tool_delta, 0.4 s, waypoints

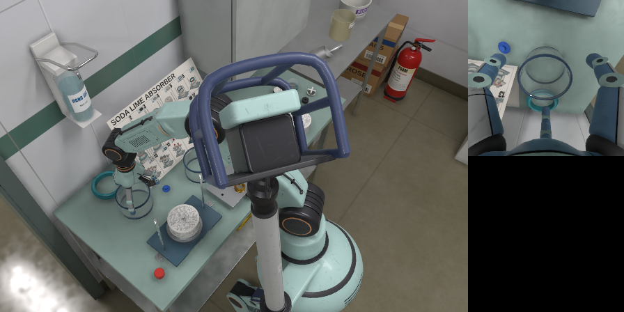R -327 1170 718, 0 100 0, -86 0 -52, 136, tips 0 -76 147, 66 38 147, -66 38 146. Base. Camera 1283, 0 80 60, 100 0 0

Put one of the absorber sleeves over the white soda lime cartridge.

R480510525499499500499t500500500i500500500m500500500
